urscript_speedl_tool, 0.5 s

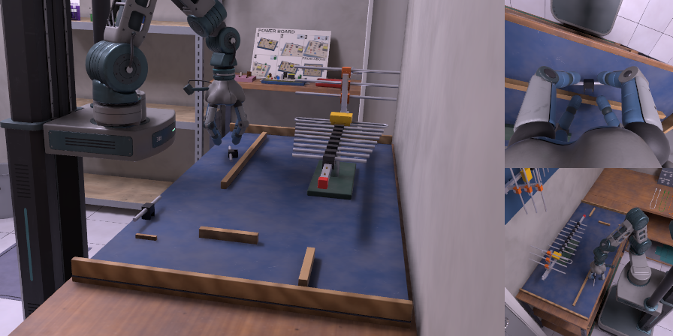R -59 377 1511, 5 100 1, 65 -4 76, 48, tips 0 -33 157, 33 0 157, 0 34 157, -33 0 157. Base. Camera 445, 1 29 96, 100 -3 0

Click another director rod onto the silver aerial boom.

speedl(in_tool([0.001, -0.002, 0.065, 0.01, -0.01, 0.01]), a=5)
rq_move(178)
set_thumb([0.000, 0.000, 0.000])
set_index([0.000, 0.000, 0.000])
set_middle([0.000, 0.000, 0.000])
set_ring([0.000, 0.000, 0.000])
set_base([0.000, 0.000, 0.000])
